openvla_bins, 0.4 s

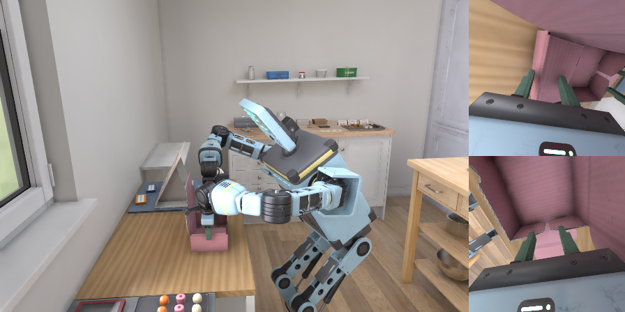R -110 258 1637, 3 97 26, -100 4 -1, 45. L -105 316 1431, -1 84 54, -2 -54 84, 47. Base. Camera 1567, -3 -96 -27

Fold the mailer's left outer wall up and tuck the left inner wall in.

128 128 128 128 128 128 116 120 141 133 77 110 170 109 128 128 128
